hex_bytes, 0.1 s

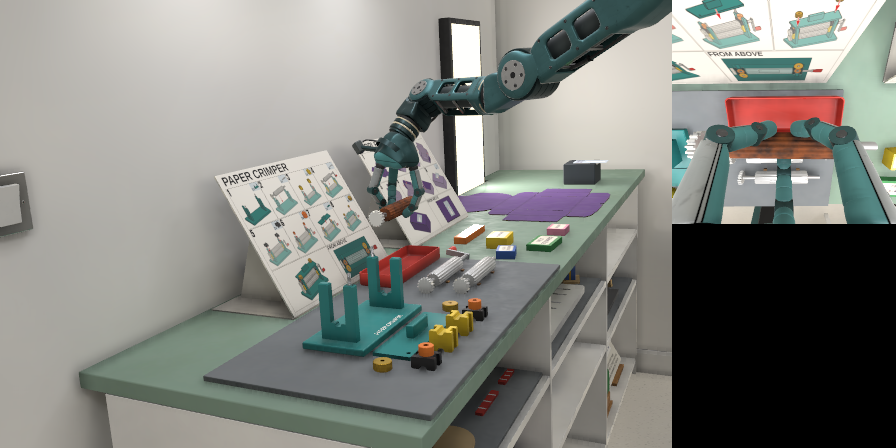R 102 268 1497, -12 99 7, 86 7 51, 28, tips 0 -19 150, 15 9 150, -26 15 153. Base. Camera 1277, -1 19 98, 100 7 0

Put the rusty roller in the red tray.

7EB80E8A2800800800E8E800800800800800800800800800800800800
